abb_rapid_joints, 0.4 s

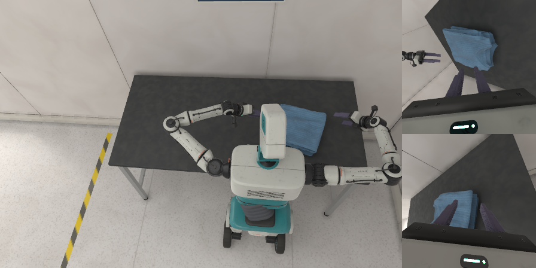R joints 4 96 -13 94 131 -48 -168, 507 -440 975, 55 45 -70, -22 -73 -64, 70. L joints 111 55 -98 125 100 -42 67, 440 33 1075, 32 -68 -66, 22 73 -64, 32. Torso joints 347. Base. Camera -566 109 2553, 50 14 -86, 12 -99 -9
T_ROB_R: MoveAbsJ [4.2,96.3,-12.8,94.0,131.0,-47.7,-168.5], vmax, fine, tool0;
T_ROB_R: g_MoveTo 69.8;
T_ROB_L: MoveAbsJ [111.0,54.6,-98.3,125.0,99.5,-42.0,66.5], vmax, fine, tool0;
T_ROB_L: g_MoveTo 31.7;
Set_torso [346.5];
Set_base [0.0,0.0,0.0];

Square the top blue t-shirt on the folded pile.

T_ROB_R: MoveAbsJ [30.9,106.7,-38.9,99.6,139.9,-49.4,-172.1], vmax, fine, tool0;
T_ROB_R: g_MoveTo 98.8;
T_ROB_L: MoveAbsJ [113.5,59.5,-96.5,128.6,103.3,-45.0,65.4], vmax, fine, tool0;
T_ROB_L: g_MoveTo 71.7;
Set_torso [347.6];
Set_base [-0.2,0.0,0.0];
